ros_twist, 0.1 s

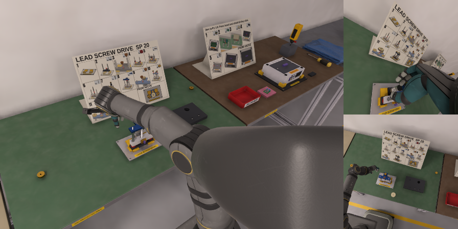R 553 17 169, -1 -1 -100, 74 -67 0, 25, tips 12 20 104, 20 58 106, 5 58 105. Base. Camera -46 283 788, 57 -49 -66, -59 -80 9

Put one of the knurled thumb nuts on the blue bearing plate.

twist: {linear: {x: 0.040, y: 0.251, z: -0.034}, angular: {x: 0.01, y: 0.02, z: 1.30}}
gripper: {position: 0.035}
thumb: {thumb_x: 0.000, thumb_y: -0.016, thumb_z: 0.000}
index: {index_x: 0.000, index_y: 0.011, index_z: 0.001}
middle: {middle_x: 0.000, middle_y: 0.010, middle_z: 0.000}
cmd_vel: {linear: {x: 0.000, y: 0.000}, angular: {z: 0.00}}
